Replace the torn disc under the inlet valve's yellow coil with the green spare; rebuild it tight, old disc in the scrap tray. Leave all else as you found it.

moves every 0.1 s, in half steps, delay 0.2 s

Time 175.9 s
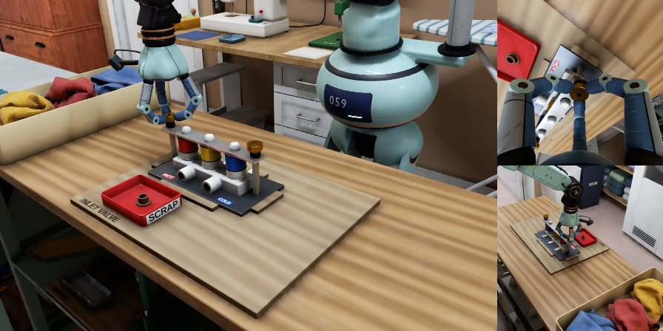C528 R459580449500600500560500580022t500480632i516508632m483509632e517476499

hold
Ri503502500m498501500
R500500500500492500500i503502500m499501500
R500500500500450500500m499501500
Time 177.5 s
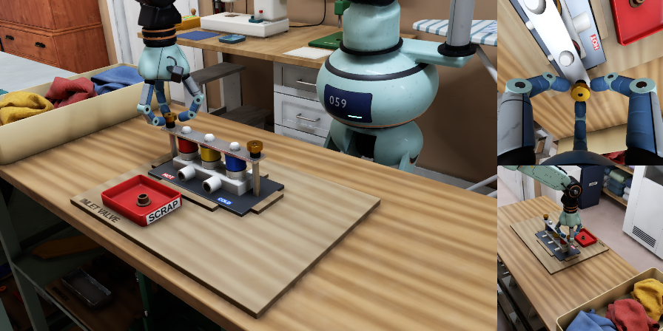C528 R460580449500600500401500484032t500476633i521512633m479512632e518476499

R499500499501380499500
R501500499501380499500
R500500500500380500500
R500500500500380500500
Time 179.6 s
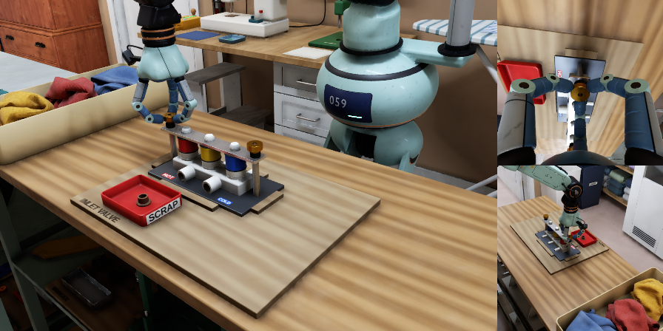C528 R459581449500600500589500545022t500481632i516509632m483510632e517477499

R500498500499594501500
R500498500500614500500
R500498500500618500500t500506497
R500498500500620500500
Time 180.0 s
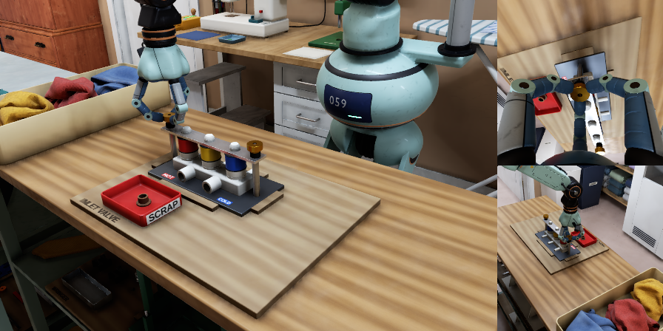C528 R459581449500600500600500500020t500481631i516508632m484509632e517476499

R500498500500622500500
R500498500500622500500
R500498500500618500500
R500498500500618500500
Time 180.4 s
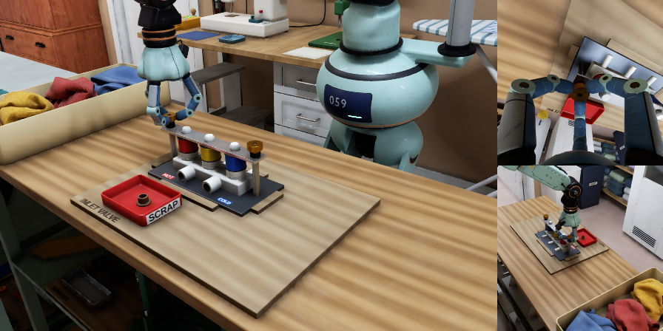C528 R459581449500600500562500421020t500482632i516508632m484509632e518476499

R500498500500620500500
R500498500500620500500
R500498500500620500500
R500498500500620500500
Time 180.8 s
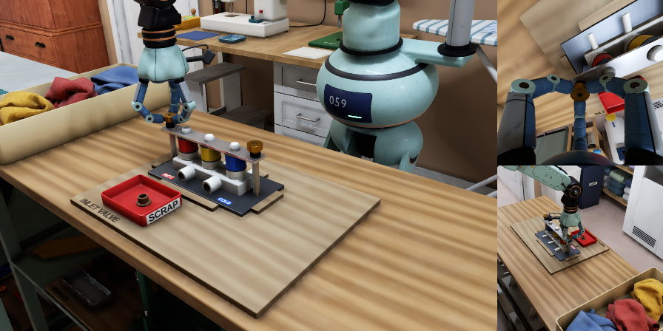C528 R459581449500600501467500406020t500481632i516508632m484509632e517476498

R500498500499620501500
R500498500499620501500
R500498500500620500500
R500500500500618500500
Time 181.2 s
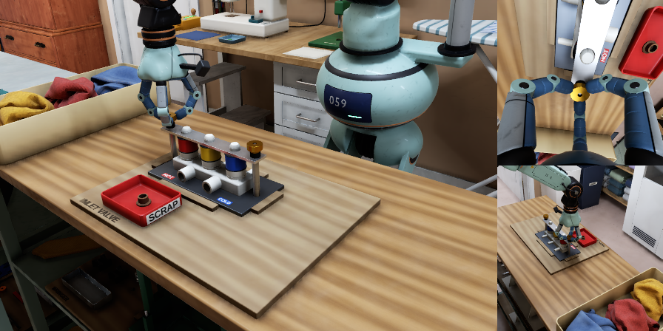C528 R459581449500600500406500467020t500481632i516508632m484509632e517476498

R500500500500618500500
R500498500500620500500
R500498500500618500500
R500498500500618500500
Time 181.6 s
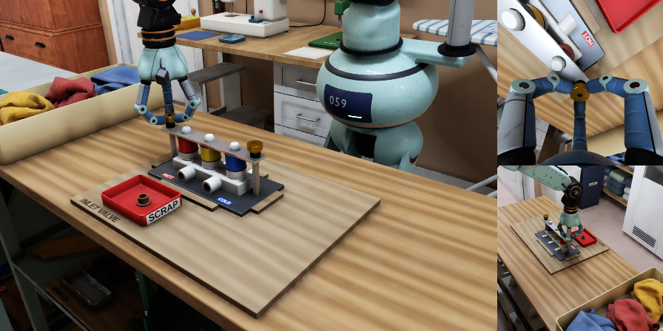C528 R459581449500600500415500553020t500481632i516508632m483509632e517477498

R500498500500620500500
R500500500500620500500
R500500500500620500500
R500498500501618501500
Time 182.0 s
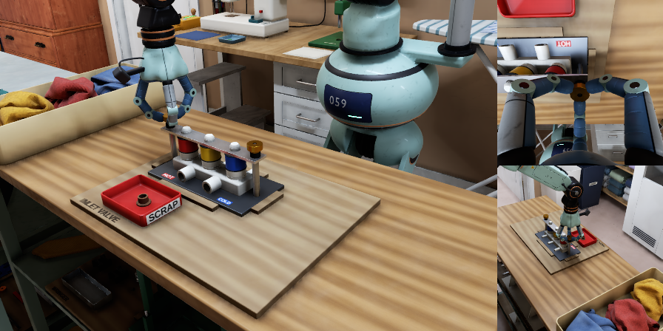C528 R459581449501600500489500599020t500481632i516508632m483509632e517477499

R500498500501612501500t500504498i492496496m507496496
R500500500500570500500t500502499i497499499m503499499
R500500500500526500500t500499500i501500500m499500500
R500500500500506500500t500497500i503501500m497501500
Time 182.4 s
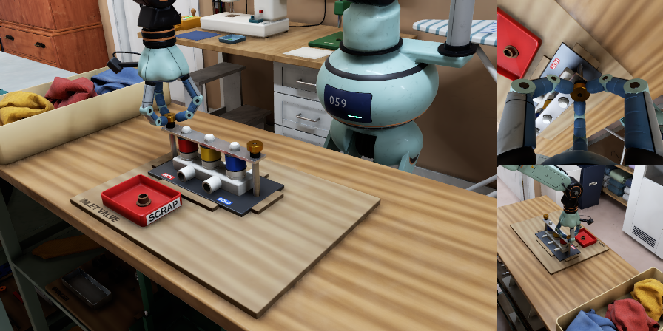C528 R459581449500600500559500581021t500481632i516508633m483509632e517476499

Rt500495500i504502500m496502500
hold
R500500500t500498500i503502500m499501500
R500500500500490500500t500499500m499501500
